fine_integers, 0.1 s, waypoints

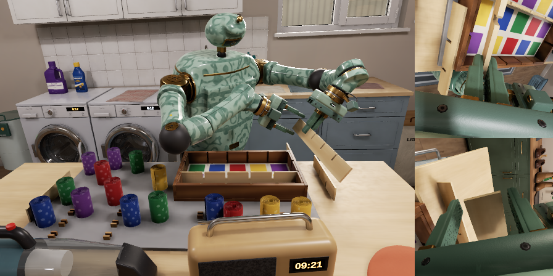R 467 -10 166, 56 67 -48, 29 38 88, 58. L 541 -53 171, -35 -44 -83, -51 -66 56, 4. Base. Camera 1014 -837 504, -73 58 -37, 63 77 -4
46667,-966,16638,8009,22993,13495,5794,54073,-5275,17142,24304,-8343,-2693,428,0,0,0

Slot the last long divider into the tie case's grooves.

46174,-3147,17638,8093,23081,13356,5794,54055,-5276,17169,24299,-8350,-2669,10,-51,88,-9
